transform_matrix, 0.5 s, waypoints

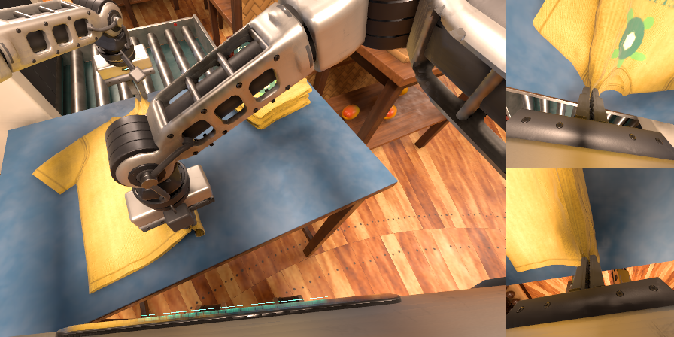R 268 99 74, 0 0 -100, 37 -93 0, 4. L 631 247 73, 16 6 -98, -37 93 0, 4. Base. Head -5 57. Camera 110 -6 479, 54 -5 -84, -9 -100 0
right matrix: 0.930 0.369 0.002 0.268 0.369 -0.930 0.000 0.099 0.002 0.001 -1.000 0.074; gripper: 0.004
left matrix: -0.915 -0.369 0.162 0.631 -0.364 0.929 0.061 0.247 -0.173 -0.003 -0.985 0.073; gripper: 0.004
base: 0.000 0.000 0.000
head: -0.088 0.996

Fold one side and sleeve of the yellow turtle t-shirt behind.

right matrix: 0.929 0.369 0.002 0.266 0.369 -0.929 0.000 0.104 0.001 0.001 -1.000 0.087; gripper: 0.000
left matrix: -0.915 -0.369 0.162 0.630 -0.364 0.929 0.061 0.250 -0.173 -0.003 -0.985 0.088; gripper: 0.001
head: -0.087 0.995
